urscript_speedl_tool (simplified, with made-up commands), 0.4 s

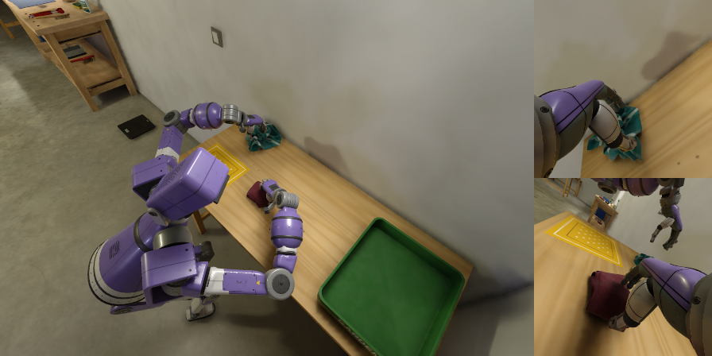R 27 928 621, -11 97 24, -39 -26 88, 70, tips 15 4 124, 21 89 125, 4 89 125, -13 90 122. L -20 812 907, 13 99 11, -77 17 -61, 64, tips 15 -7 124, 21 -87 125, 4 -87 125, -12 -87 122. Base. Camera 1778, 3 79 61, 100 -3 0

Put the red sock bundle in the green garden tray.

right: speedl(in_tool([0.001, -0.014, 0.056, 0.00, 0.00, 0.01]), a=5)
right: rq_move(69)
right: set_thumb([0.000, 0.000, 0.000])
right: set_index([0.000, 0.000, 0.000])
right: set_middle([0.000, 0.000, 0.000])
right: set_ring([0.000, 0.000, 0.000])
left: speedl(in_tool([0.000, 0.000, 0.000, 0.00, 0.00, 0.00]), a=5)
left: rq_move(85)
left: set_thumb([0.000, 0.000, 0.000])
left: set_index([0.000, 0.000, 0.000])
left: set_middle([0.000, 0.000, 0.000])
left: set_ring([0.000, 0.000, 0.000])
set_base([0.000, 0.000, 0.000])
